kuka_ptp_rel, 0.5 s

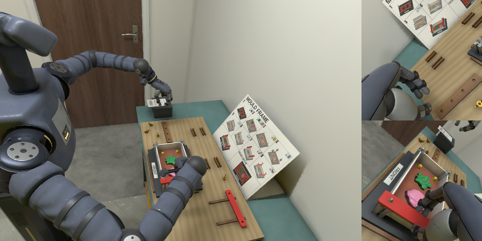R joints 68 44 -77 93 102 -60 -51, 519 -114 95, 2 3 -100, 0 100 3, 19, tips 15 31 124, 23 64 125, 6 64 125, -10 43 56, -21 39 56. L joints 60 70 -58 117 63 -66 34, 521 296 183, 0 0 -100, -98 22 0, 13, tips 15 -33 124, 24 -61 125, 6 -61 125, -10 -40 66, -21 -39 60. Torso joints 709. Base. Camera 328 -667 847, 23 75 -62, 97 -24 7

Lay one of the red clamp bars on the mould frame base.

R: PTP_REL {A1 -0.28, A2 -0.03, A3 -0.04, A4 -0.17, A5 -0.08, A6 0.18, A7 -0.27}
R: GRIP(25.2)
R: SET_thumb({thumb_x -1.8, thumb_y -24.6, thumb_z 6.7})
R: SET_index({index_x 1.2, index_y 14.2, index_z 3.5})
R: SET_middle({middle_x 1.3, middle_y 14.2, middle_z 4.7})
R: SET_little({little_x -1.0, little_y 0.1, little_z -0.7})
L: GRIP(12.5)
